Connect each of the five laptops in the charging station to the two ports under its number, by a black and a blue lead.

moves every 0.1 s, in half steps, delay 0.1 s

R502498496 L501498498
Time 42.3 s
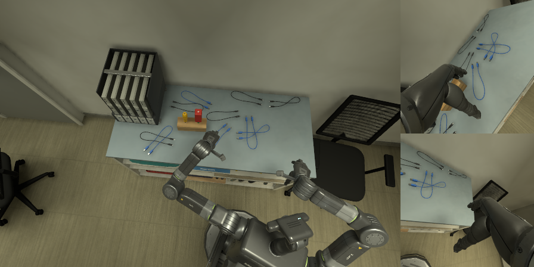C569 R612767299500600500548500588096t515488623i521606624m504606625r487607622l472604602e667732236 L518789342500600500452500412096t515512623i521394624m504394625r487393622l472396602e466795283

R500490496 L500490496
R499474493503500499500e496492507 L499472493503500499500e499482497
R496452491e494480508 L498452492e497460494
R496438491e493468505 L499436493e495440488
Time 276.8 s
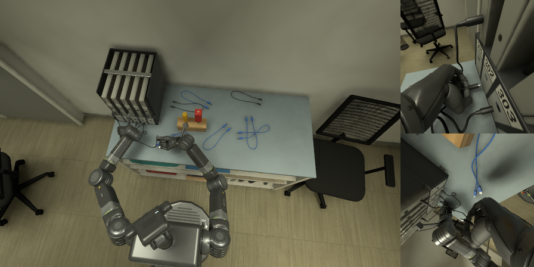C569 R435801355402499517501600509000t518535606i519555608m507545562r490543556l478542551e525812290 L379839389508587548599490503000t517463605i520449608m506455563r490458556l478458551e366798295

L502496505
L503496504500500500500
L503494504
L505490503
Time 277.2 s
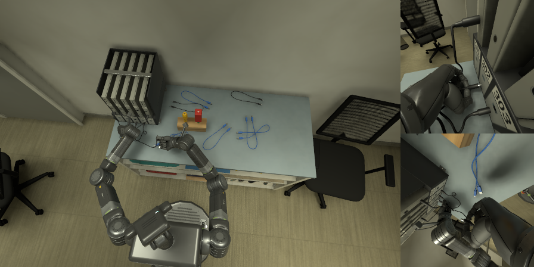C569 R435800355402499517501600509000t518535606i519555608m507545562r490543556l478542551e525812290 L379839390508587548599490503000t517463605i520449608m506455563r490458556l478458551e367798296

L506488501
L508486502
L507486504
L509488505
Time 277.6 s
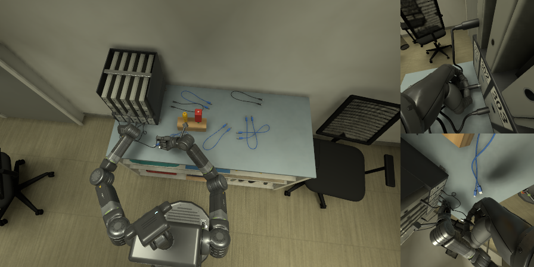C569 R435800355402499517501600509000t518535606i519555608m507545562r490543556l478542551e525812290 L379838390508587548599490503000t516463605i520448608m506455563r490458556l478458551e368797296

hold
hold
L506494506
hold
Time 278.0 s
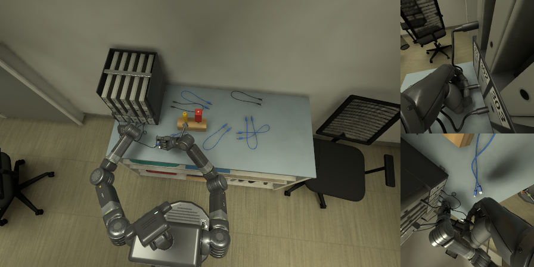C569 R435800355402499517501600509000t518535606i519555608m507545562r490543556l478542551e525812290 L379837390507587548599490503000t516463605i520448608m506455563r490458556l478458551e368797296

hold
hold
hold
L507490504
L509488505
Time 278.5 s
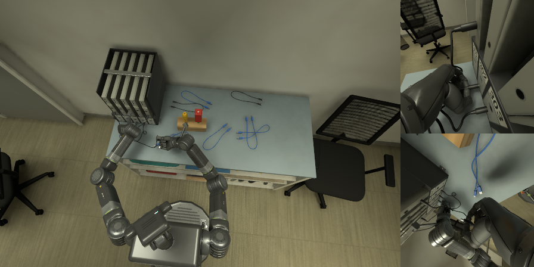C569 R435800355402499517501600509000t518535606i519555608m507545562r490543556l478542551e525812290 L379837390508587548599490503000t516463605i520448608m506455563r490458556l478458551e368797297

L511490506
L511494506
L508494506
L508492506
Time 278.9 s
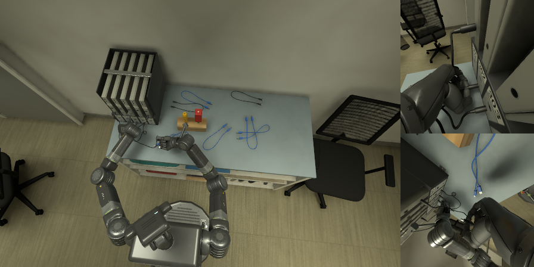C569 R435800355402499517501600509000t518535606i519555608m507545562r490543556l478542551e525812290 L380836390507587548599490504000t517463605i520448608m506455563r490458556l478458551e369797297

R503498499
hold
hold
L508494511
L509494516
